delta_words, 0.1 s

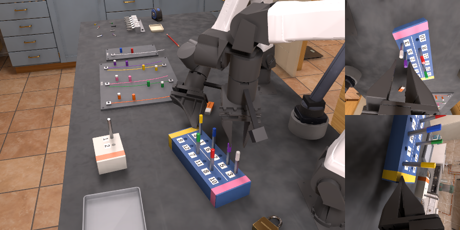R 51 507 707, -36 53 -77, -23 -85 -48, 0. L 127 428 530, 1 99 16, -100 0 10, 26. Camera 555, -1 56 83, 100 2 0

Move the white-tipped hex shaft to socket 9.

R right 0 L right 3 down 4 near 2 ccw 1
